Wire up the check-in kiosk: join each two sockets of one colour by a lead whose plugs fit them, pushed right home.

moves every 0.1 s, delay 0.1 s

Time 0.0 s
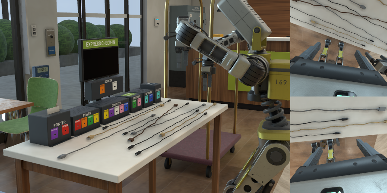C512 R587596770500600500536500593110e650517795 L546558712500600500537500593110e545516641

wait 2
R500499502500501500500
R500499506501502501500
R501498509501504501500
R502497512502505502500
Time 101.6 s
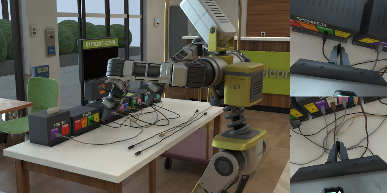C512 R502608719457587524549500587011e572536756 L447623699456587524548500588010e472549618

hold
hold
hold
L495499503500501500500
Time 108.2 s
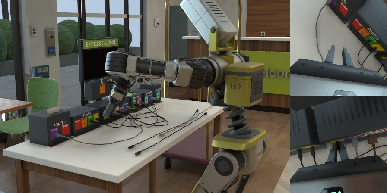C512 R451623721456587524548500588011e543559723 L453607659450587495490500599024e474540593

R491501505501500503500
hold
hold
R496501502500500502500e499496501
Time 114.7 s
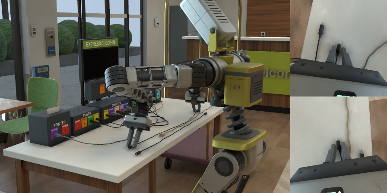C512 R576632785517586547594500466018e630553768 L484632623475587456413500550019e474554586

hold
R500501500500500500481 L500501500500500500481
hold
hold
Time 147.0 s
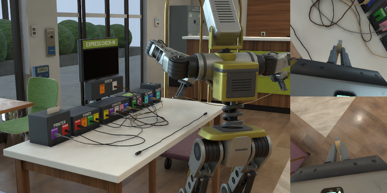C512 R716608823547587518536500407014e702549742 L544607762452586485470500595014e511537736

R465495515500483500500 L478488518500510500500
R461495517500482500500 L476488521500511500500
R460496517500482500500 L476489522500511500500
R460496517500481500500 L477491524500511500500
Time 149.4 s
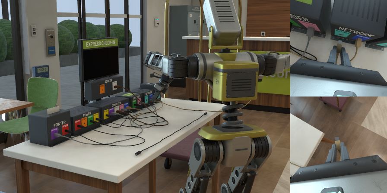C512 R658608819488587548597500523014e707550735 L511623814456586524548500587014e510552737

hold
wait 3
R500499499
hold
hold
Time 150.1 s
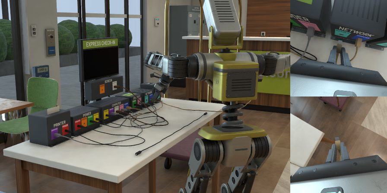C512 R658607819488587548597500523014e707550735 L511623814456586524548500588014e510552737

hold
L495500503
L490500505
L490500506
L491500505
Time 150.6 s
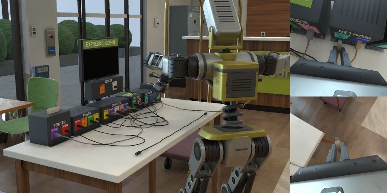C512 R658607819488587548597500523014e707550735 L509623815456587524548500588014e510553737

L493500504
L495500503500500501500
L496500502
hold
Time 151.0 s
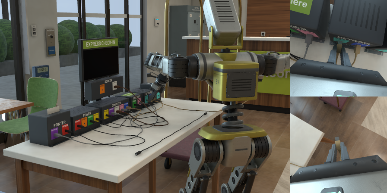C512 R659607819488587548597500523014e707550735 L506623817456586524548500588014e511554738

hold
L495500503
L492500505
L490501506501500501500
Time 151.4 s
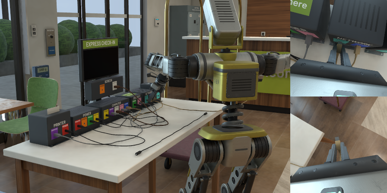C512 R659607819488587548597500523014e707550735 L506623817456587524548501588014e511554738

L489501507
L487501508502500502500
L486501508
L487502508
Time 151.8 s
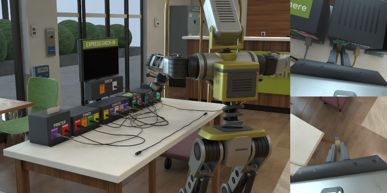C512 R659607819488587548597500523014e708550735 L504623818456587523548501588014e512555738

L489501507502501502500
hold
hold
L495501503502500501500
L500500500501500500500
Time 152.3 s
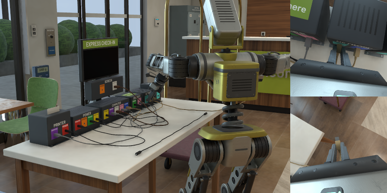C512 R659607819488587548597500523014e707550735 L504623818456587523548501588014e512555738

L501500500501500499500
L501500500
hold
hold
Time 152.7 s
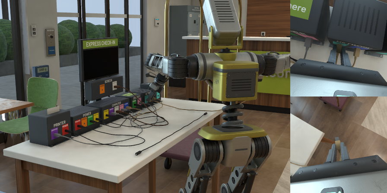C512 R658607819488587548597500523014e707550735 L504623818456587524548500588014e511554738

hold
L501500500500500500513
hold
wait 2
L500499499
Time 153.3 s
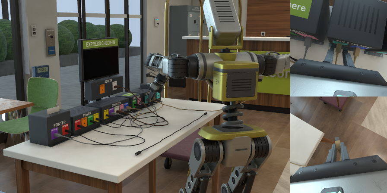C512 R658607819488587548597500523014e707550735 L505623818456587524548500588027e511555738

R499500500 L503495498
R497500499 L507490496
R494500498 L513483493
R491500498 L518478488
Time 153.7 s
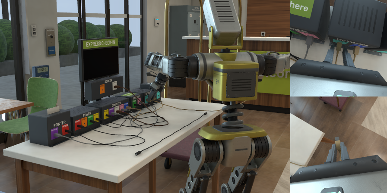C512 R658607819488587548597500523014e707550735 L506621817456587524548500588027e510553737

R490500498 L522480480
R491500498 L525485473
R491500498 L528490466
R491500498 L530492460
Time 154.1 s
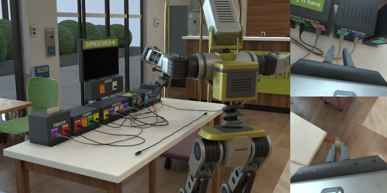C512 R654607818488587548597500523014e706550737 L516613808456586524548500588027e506544735

R491500497 L531493457e495482494
R491500497 L531494457
R491500498 L530495459
R492500499 L527495463
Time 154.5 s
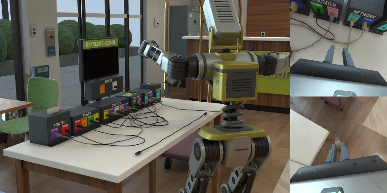C512 R650607817488587548597500523014e705550738 L529609790456586525548500587027e503537732

R495500499 L520496473
L511498484
L505500493
hold
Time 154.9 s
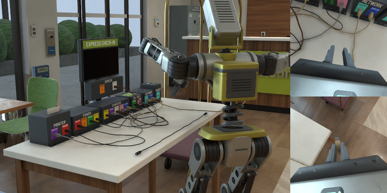C512 R648607816488587548597500523014e704550739 L538607778456586524548500588027e504534732

hold
hold
B500500503
B499500510
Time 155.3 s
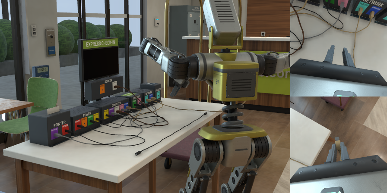C512 R648607816488587548597500523014e705550739 L538607778456587524548500588027e504534732

B499500521
R499500500 L499500500 B499500532
R498500500 B498500542
L499500500 B498500551
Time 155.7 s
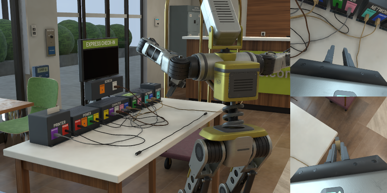C512 R636608820485587547595500531014e700550746 L530607773454587521541500591027e500534726

R499499500 L499500499 B497500559
B497500565
R499500500 B497500571
B497499575
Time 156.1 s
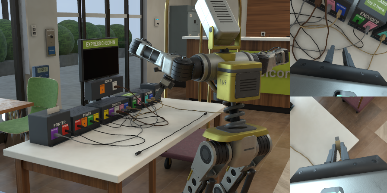C512 R607607824476587543588500548014e685550762 L512607758451587512524500597027e492534707

B497499577
B497500577
B497500576
B497500573
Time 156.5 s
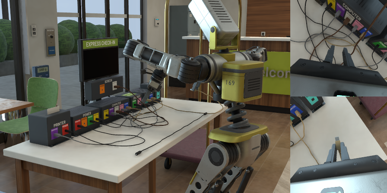C512 R571608821467587536574500567014e661550780 L494608735450587500500500600027e486534681

B497500569
B497500564
B497500557
B498500549
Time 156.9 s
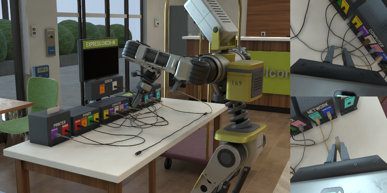C512 R540607812460587529558500581014e636550790 L483608711451587490479500598027e487534656

R501500500 B499500539
R501500501 B499500529
R501500501 B499500519
L501500501
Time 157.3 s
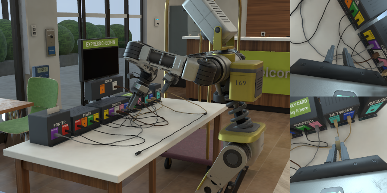C512 R525608804457587524549500587014e621550794 L479608698453587484468500595027e489534642

R501500501
hold
hold
L500500500
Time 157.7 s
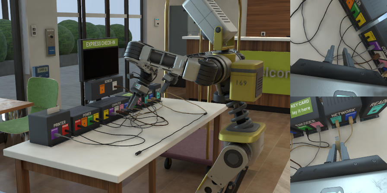C512 R524607804457587524548500587014e620550794 L479608698453587484468500595027e490534641

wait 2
R503501509
R506503520
R509506534
R511508545
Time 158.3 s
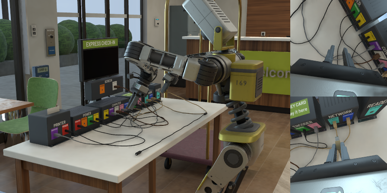C512 R526608808457587524548500588014e621550794 L479608698453587484468500595027e490534641

R513508549
R514508550
R513508550
R511509547
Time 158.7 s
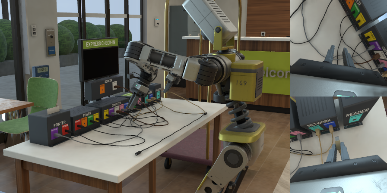C512 R531612829457587523548500588014e622552794 L479608698453587484468500595027e490534641

R505513537e486502503
R499517527501500500500
R493518517
R491519508
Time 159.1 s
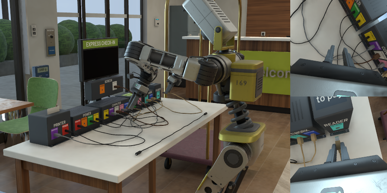C512 R533619847457587524548500587014e614555795 L479608698453587484468500595027e490534641

R493513503
R497505502
hold
hold
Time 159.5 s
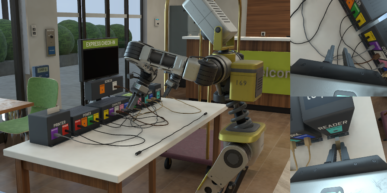C512 R530623849457587524548500588014e611556794 L479608698453587484468500595027e490534641

R500501499
hold
hold
hold
R495500503
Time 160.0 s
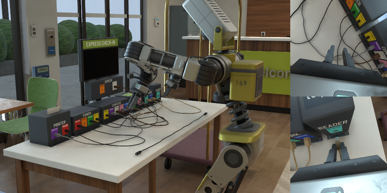C512 R530623849457587524548500587014e611556794 L479608698453587484468500595027e490534641

R490500506
R489500506
R491500505
R493500504501500501500
